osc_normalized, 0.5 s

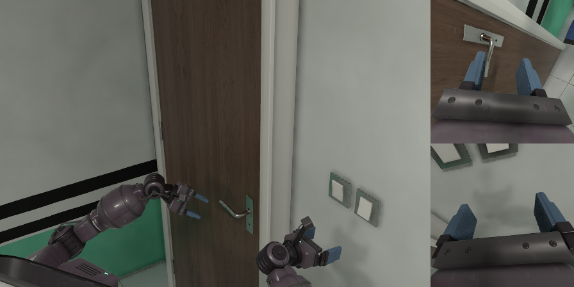R 708 -490 1186, 82 -55 -14, -56 -83 -1, 94. L 858 -38 1092, 38 -75 -53, -56 27 -78, 50. Camera -433 -720 2084, 80 38 -46, 42 -91 -3

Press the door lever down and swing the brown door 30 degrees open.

[0.000, 0.001, 0.000, 0.000, 0.000, 0.000, -0.99, 0.197, -0.103, -0.094, 0.066, -0.139, -0.038, -0.07]
